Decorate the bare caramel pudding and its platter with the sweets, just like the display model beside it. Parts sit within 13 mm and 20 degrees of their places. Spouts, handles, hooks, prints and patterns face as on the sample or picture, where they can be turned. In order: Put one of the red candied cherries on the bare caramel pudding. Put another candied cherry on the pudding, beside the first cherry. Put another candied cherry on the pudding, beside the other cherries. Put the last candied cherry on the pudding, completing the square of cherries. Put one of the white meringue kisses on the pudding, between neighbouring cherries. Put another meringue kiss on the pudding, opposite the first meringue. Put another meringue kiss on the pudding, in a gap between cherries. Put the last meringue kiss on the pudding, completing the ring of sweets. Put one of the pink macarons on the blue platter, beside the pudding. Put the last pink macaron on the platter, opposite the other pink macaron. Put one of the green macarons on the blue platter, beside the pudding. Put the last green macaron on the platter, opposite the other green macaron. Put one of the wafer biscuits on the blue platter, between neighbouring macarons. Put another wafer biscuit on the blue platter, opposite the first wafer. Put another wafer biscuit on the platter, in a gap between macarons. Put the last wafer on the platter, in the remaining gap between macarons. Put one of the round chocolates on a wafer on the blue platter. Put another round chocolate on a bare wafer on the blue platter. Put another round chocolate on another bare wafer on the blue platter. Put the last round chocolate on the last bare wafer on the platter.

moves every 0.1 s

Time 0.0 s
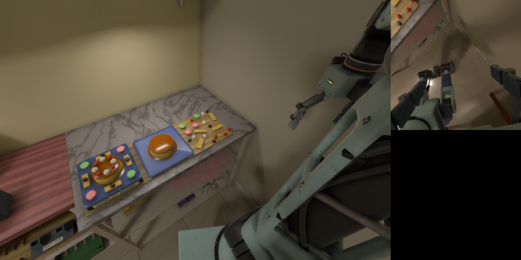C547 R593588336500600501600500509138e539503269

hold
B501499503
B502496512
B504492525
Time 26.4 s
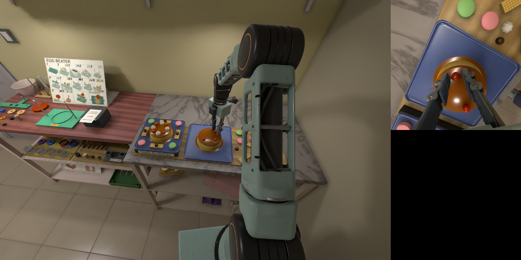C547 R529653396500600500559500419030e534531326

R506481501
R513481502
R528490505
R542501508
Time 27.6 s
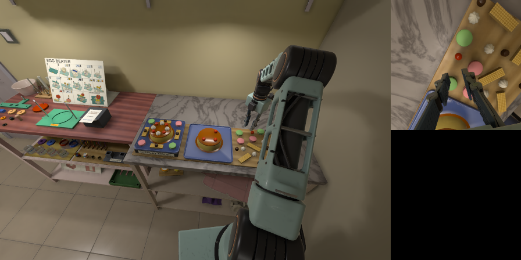C547 R578655405500600500559500420030e557541330

R529514505
R517513503
R508508502
hold
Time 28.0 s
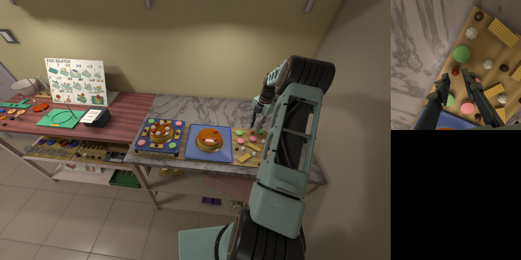C547 R585659406500600500559500419030e561547332

hold
R499500500
R499502500
R500510499
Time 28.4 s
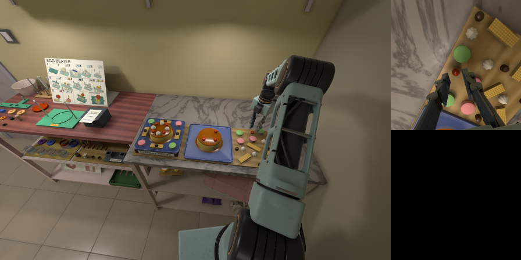C547 R585660406500600500559500419030e561547333

R500518499
R500519499
R499514500
R499508500
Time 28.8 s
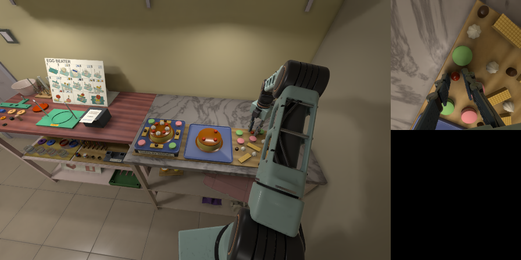C547 R585667406500600500559500419030e562551334

R500504500
hold
R500500500500500500490
R500500500
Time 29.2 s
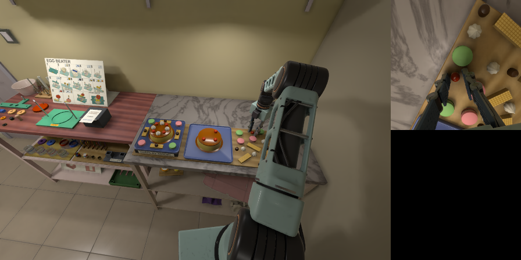C547 R585667406500600500559500419028e562551335

hold
hold
hold
hold
R500493500
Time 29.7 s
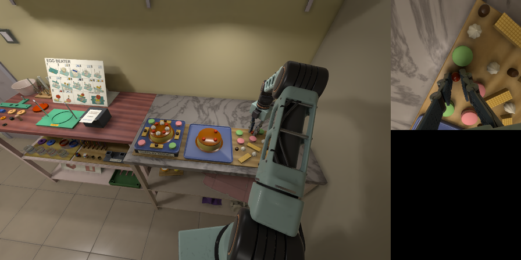C547 R585667406500600500559500419020e562551335

R499486500
R492478499
R481475497
R468475497
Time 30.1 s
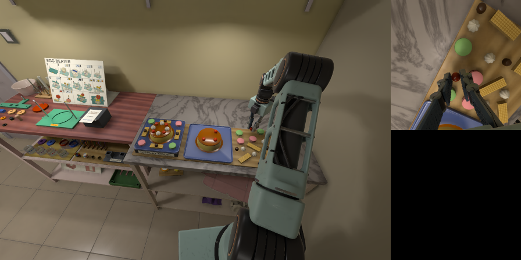C547 R579657405500600500559500419020e559545332

R458480495
R452485495
R450487494
R450489494
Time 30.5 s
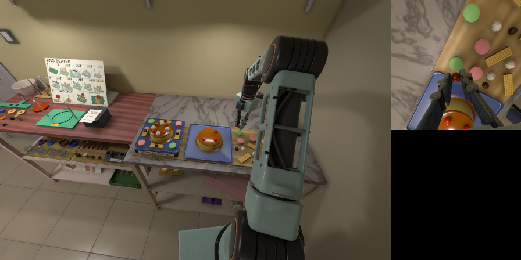C547 R561652403500600500559500419020e548536329

R449489495e479487493
R450491495e481490494
R450492494
R449494494
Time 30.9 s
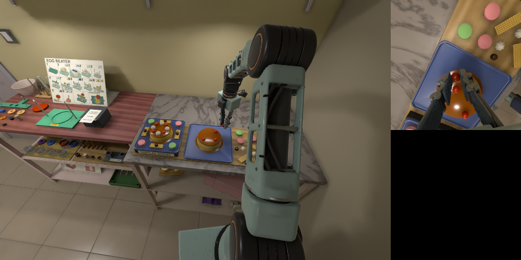C547 R537647400500600500559500419020e539531326

R450496495
R451499495
R456504495
R468509496
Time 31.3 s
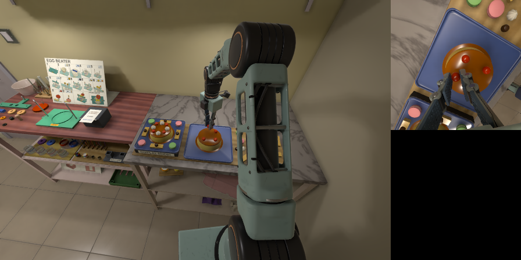C547 R517647398500600500559500419020e529530325

R482513498
R493509499
R498503500
hold
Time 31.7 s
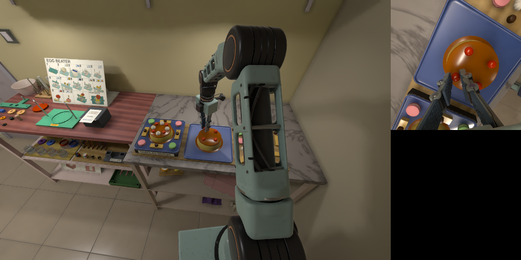C547 R513650398500600500559500419020e526531327

hold
R500506500
R500512500
R500511499
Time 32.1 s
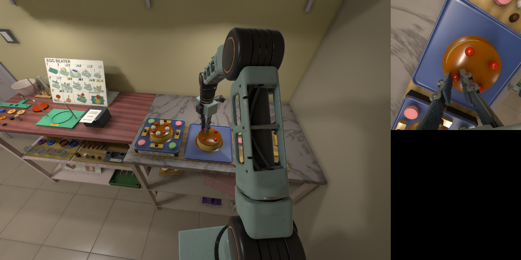C547 R513653398500600500559500419020e526532328

R500505500500500500509
hold
hold
hold
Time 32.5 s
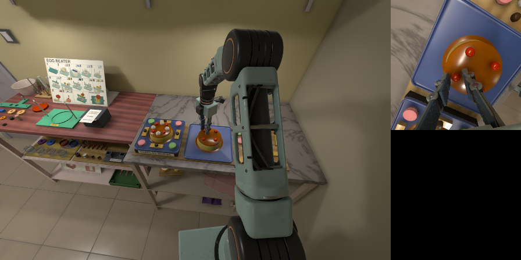C547 R513654398500600500559500419029e526533328

hold
hold
R500494500
R500486499
R504476498
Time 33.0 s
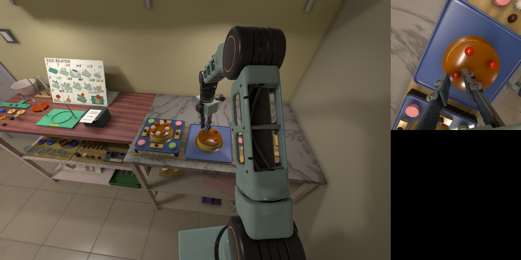C547 R514650398500600500559500419029e526531327

R511472495500499500500
R526480488500497500500
R540492481500497500507
R548502478499497500500
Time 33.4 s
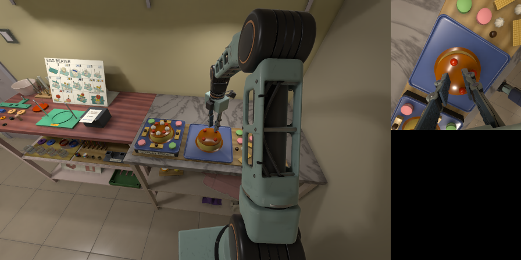C547 R526643392500600501562501422033e531525320

R548506479499497500500
R547508479500497500500
R547509478500497500500e524494490
R547510478500497500500e524497492
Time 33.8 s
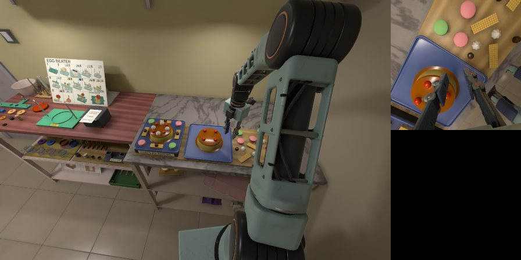C547 R545646383500600500565501424036e541521315

R547511479500497500500e522499493
R546512479499497499500e521500494
R545513479499497499500
R543515480500497500500
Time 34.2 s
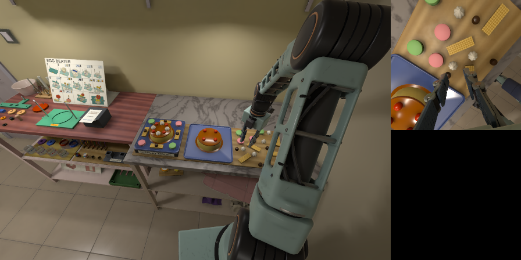C547 R567653373500600500569500428036e551521312

R539516481500497500500
R529516487500497500500
R517514492500497499500
R508508497
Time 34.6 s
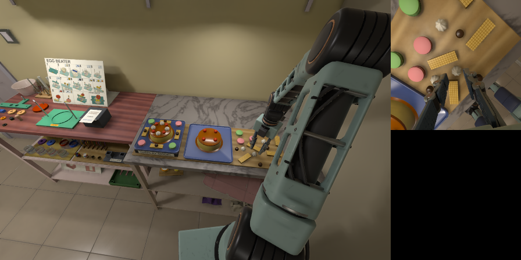C547 R578659368500600500572500431036e558524312

R502503498
hold
hold
R500509501
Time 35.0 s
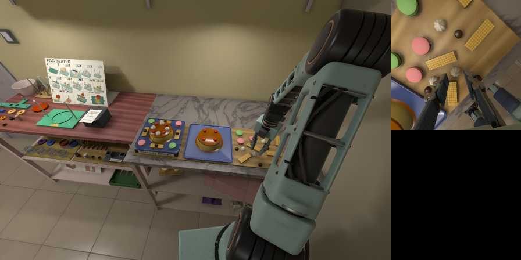C547 R578660368500600500572500431036e558524312

R500517501
R500518500
R500513500
R500508500
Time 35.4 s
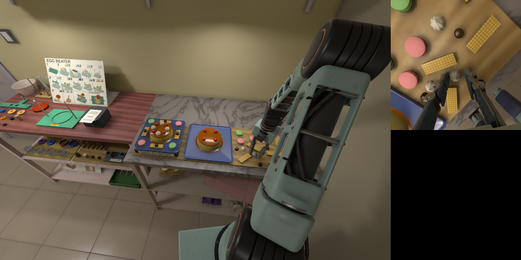C547 R578666368500600500572500431036e560528316

R500504500
hold
hold
R500500500500500500488
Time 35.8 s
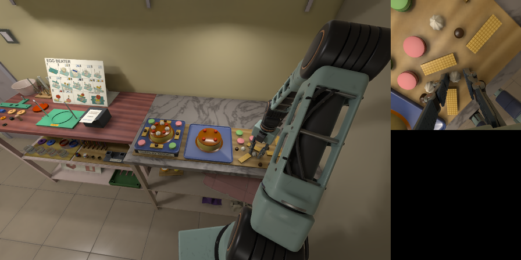C547 R578667368500600500572500431036e560528316

hold
hold
hold
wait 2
R500493500
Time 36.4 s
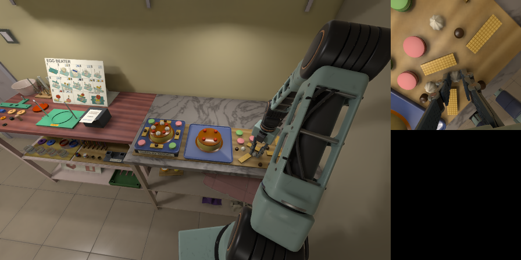C547 R578667368500600500572500431025e560528316

R498486501
R490479504500496500500
R480477509500492500500
R468479514500490500500
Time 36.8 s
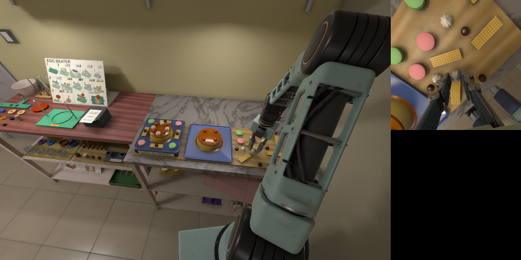C547 R574659370500600500576500435025e557524313

R459482518499489500500
R454485520499487500500
R453487520500487500500
R454488519500487501500
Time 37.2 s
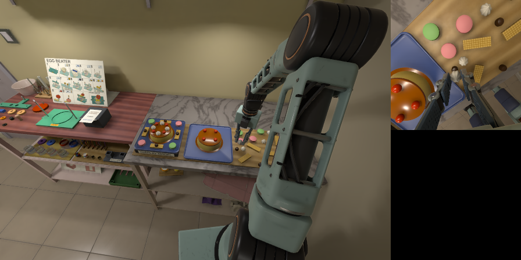C547 R555652378501600500587499450025e548522314

R453489519500487501500
R455492519500488500500
R458496518500488500500
R468502514500489501500
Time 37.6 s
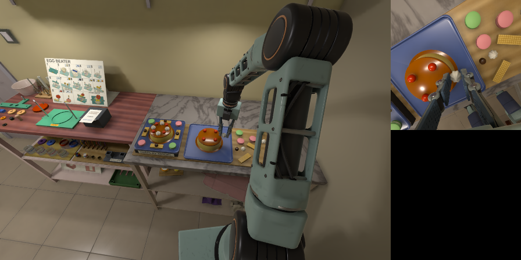C547 R537648385501600500594499465025e541524318

R480507509500490501500e499508509
R491506504e502505504
hold
R500500500501500500500
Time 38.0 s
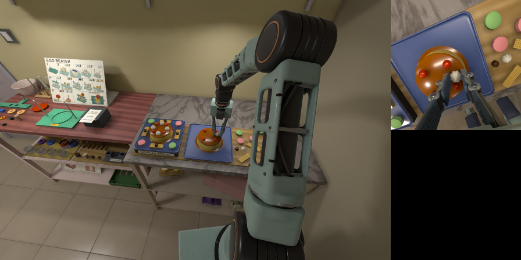C547 R530650389500600500597500476025e540526321

hold
hold
R501506499
R501511499
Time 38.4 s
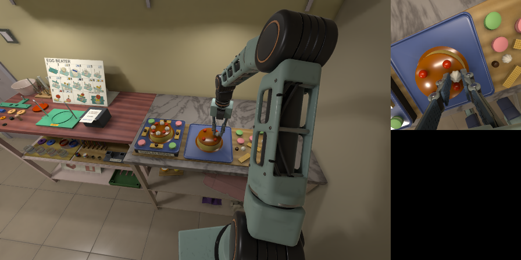C547 R530651389500600500597500476025e540526321

R501510500
R500505500500500500510
hold
hold
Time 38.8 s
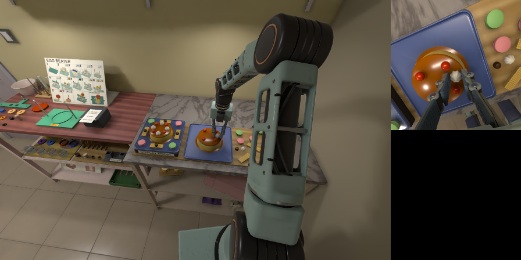C547 R530654388500600500597500476030e540527322

hold
hold
hold
R500494500
R500486500
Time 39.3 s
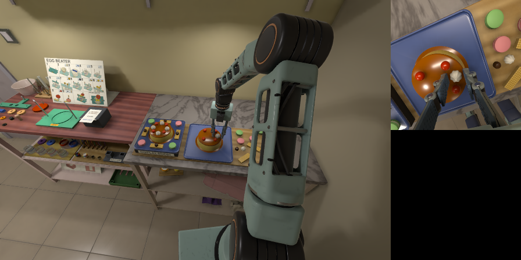C547 R530653388500600500597500476035e540527321

R500475500
R501466501
R503458501
R508454500
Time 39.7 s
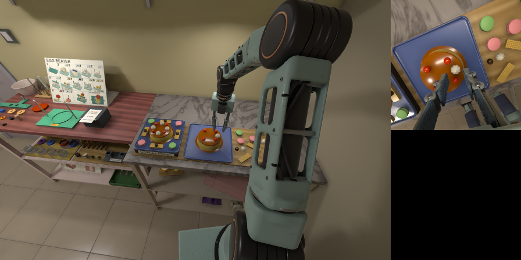C547 R531639388500600500597500476035e540521315

R519463500
R531477501
R541496501
R546510501
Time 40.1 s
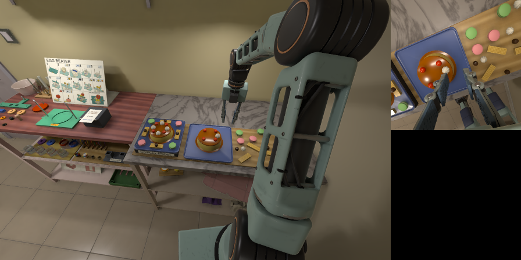C547 R543628389500600500597500476035e544518310

R547517501
R548518501
R548518501
R547517501e525512506
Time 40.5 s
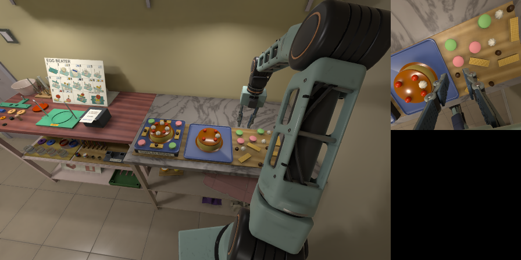C547 R564636389500600500597500476035e552523313

R547517501500500500500
R548517500
R546519501
R543521501
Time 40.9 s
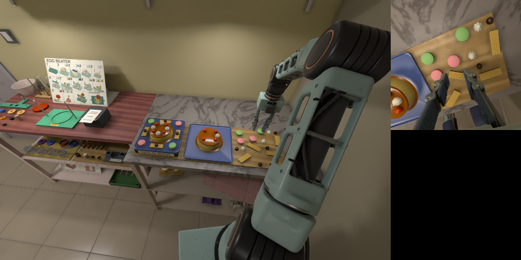C547 R584644389500600500597500476035e563530316

R537528501
R528532500
R516530500
R506522500
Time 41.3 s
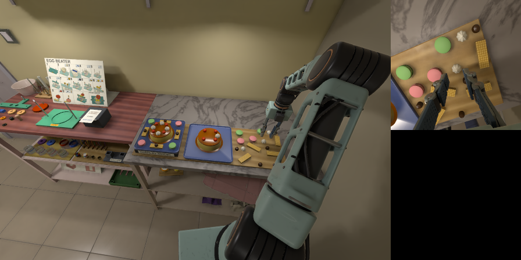C547 R596656389499600499597500476035e571538320

R502511500
hold
hold
hold
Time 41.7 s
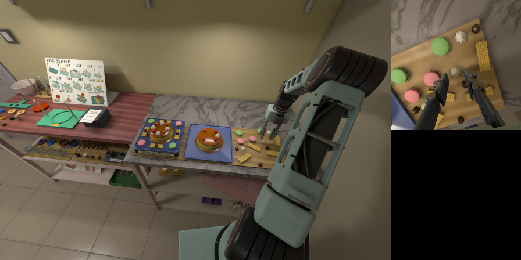C547 R597659389500600500597500476035e571540321

R500510500
R500518500
R500519500
R500513500
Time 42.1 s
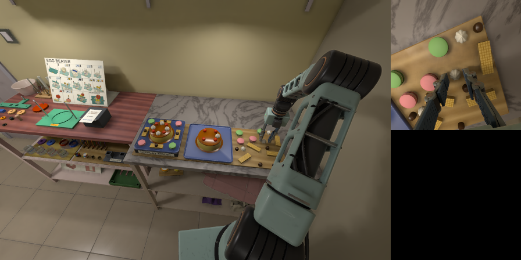C547 R597665389500600500597500476035e572543323

R499508500
R499505500
hold
hold
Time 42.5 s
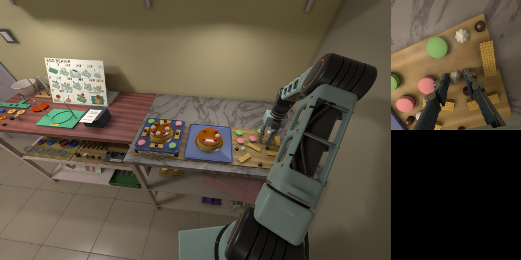C547 R597667389500600500597500476035e572544324

R500499500500500500490
hold
hold
hold
hold
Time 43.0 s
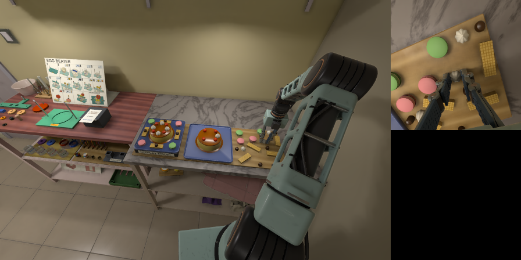C547 R597667389500600500597500476025e572544324

hold
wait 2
R500493500
R499485500
R492476500
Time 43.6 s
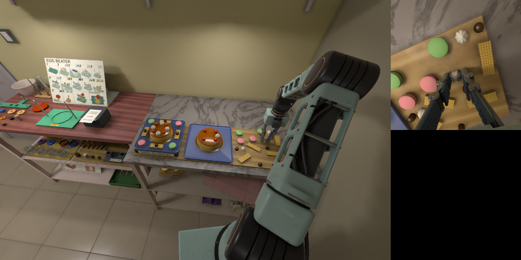C547 R597664389500600500597500476025e572542323

R482471500
R467472501500501500500
R455476501
R449482500500501500500
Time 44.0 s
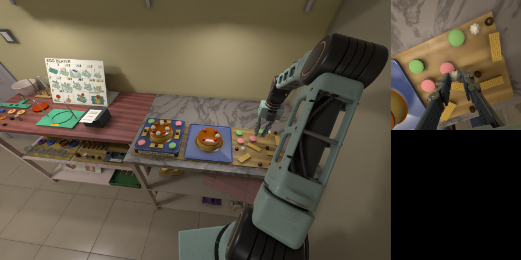C547 R584652389500600500597500475025e563533320

R447485500
R447488501499501500500
R446490501499502500500e478490498
R445491501
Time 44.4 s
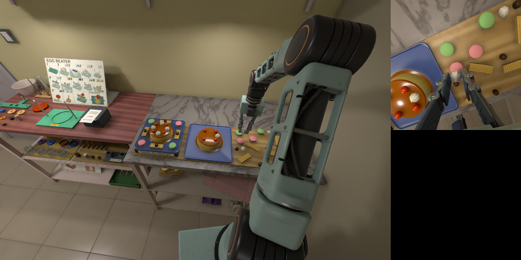C547 R560647390501600500596499473025e552527318

R446492501500501501500
R445493501
R445495500500501500500
R445497501500501500500
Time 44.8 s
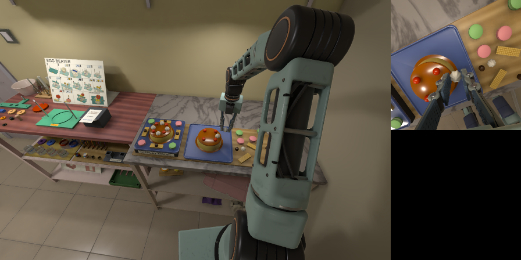C547 R537644390501600500596500472025e541524318

R445500501
R449505501500501501500
R454511501500502501500
R469516500
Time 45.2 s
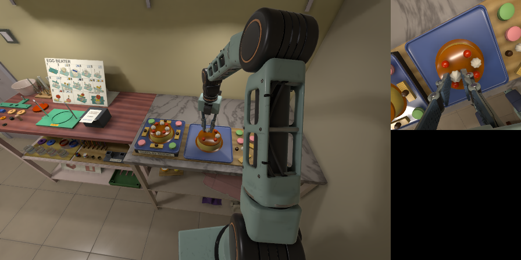C547 R514646391500600500595500470025e532525321

R483517500
R494510500
R499503500500500500500
hold
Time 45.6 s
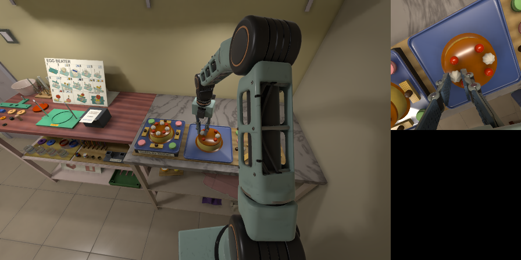C547 R510650391500600500595500469025e529528323

hold
R500506501
R500511501
R500510501
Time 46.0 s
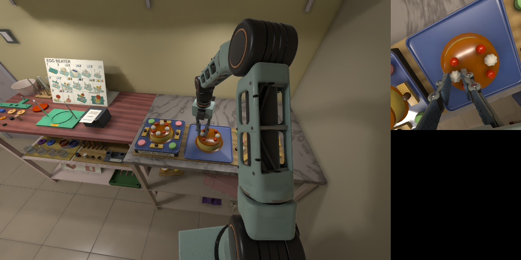C547 R510653391500600500595500469025e529529324

R500505501500500500510
hold
hold
hold
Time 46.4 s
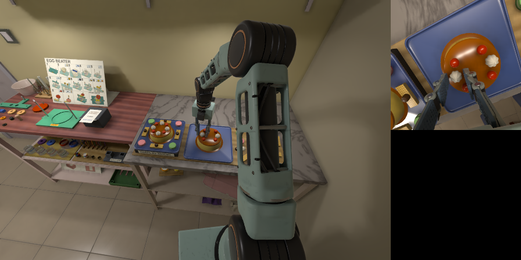C547 R510654391500600500595500469035e529530325

hold
hold
R500493500
R500485500
R501474500500495500500
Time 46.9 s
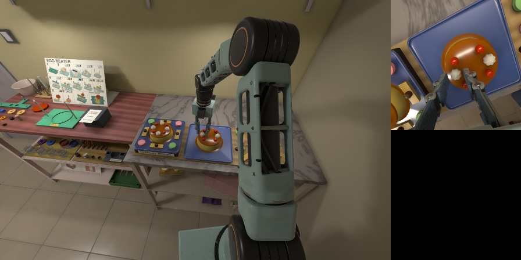C547 R510650391500600500595500470035e529528324

R504467501500490500500
R519468503500487500500
R535476505500485500500
R545491507499484501500e528500498
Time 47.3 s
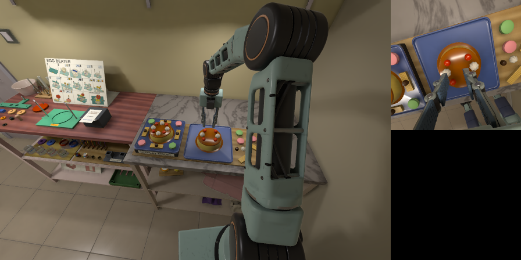C547 R520638393500600501600500491035e534523318

R550504508499484501500e530506504
R551510509500484500500e528509505
R551510509500483500500
R551509508500483500500
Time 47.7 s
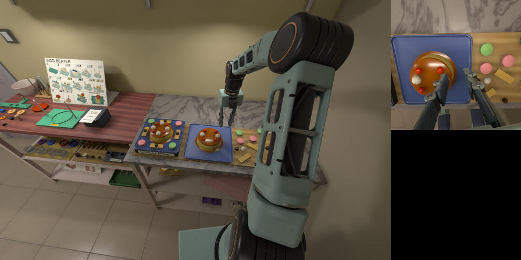C547 R542641396500600500599500515035e547527320

R551510508500484500500
R550510508501484500500
R550510508501484500500
R552510508500483499500
